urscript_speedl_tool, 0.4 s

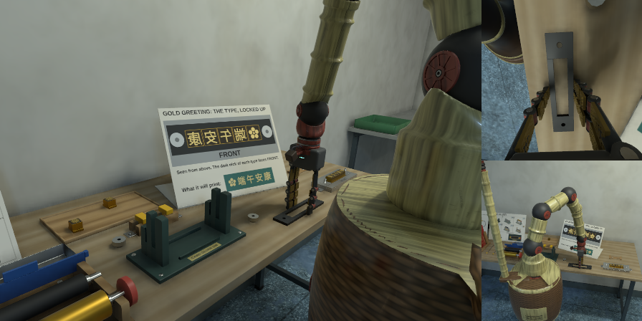R 201 407 887, 0 100 0, -75 0 66, 47. Base. Camera 1229, 2 30 95, 100 -6 0

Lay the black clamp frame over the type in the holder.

speedl(in_tool([-0.006, -0.001, -0.058, 0.00, 0.00, 0.00]), a=5)
rq_move(189)
set_base([0.000, 0.000, 0.000])
